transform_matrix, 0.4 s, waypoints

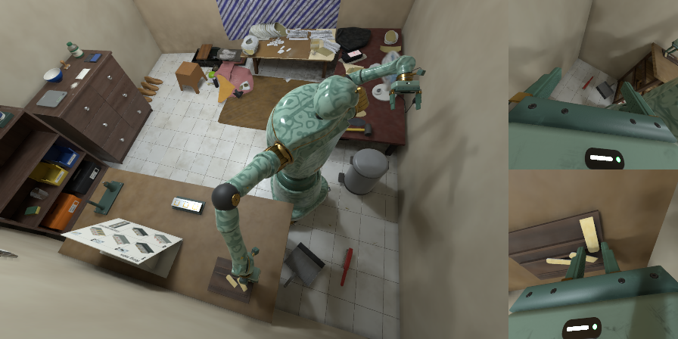R 368 -622 37, 14 -17 -98, 78 62 0, 30. L 250 450 221, 69 -58 -44, -59 -80 14, 110. Base. Camera 513 -500 1141, -45 18 -87, 59 79 -14
right matrix: -0.608 0.782 0.135 0.368 0.765 0.623 -0.166 -0.622 -0.214 0.003 -0.977 0.037; gripper: 0.030
left matrix: 0.432 -0.585 0.686 0.250 -0.166 -0.800 -0.577 0.450 0.887 0.135 -0.442 0.221; gripper: 0.110
base: 0.000 0.000 0.000

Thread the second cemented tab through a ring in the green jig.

right matrix: -0.607 0.782 0.137 0.369 0.765 0.623 -0.166 -0.622 -0.215 0.003 -0.977 0.030
left matrix: 0.432 -0.585 0.686 0.249 -0.166 -0.799 -0.577 0.450 0.887 0.135 -0.442 0.221
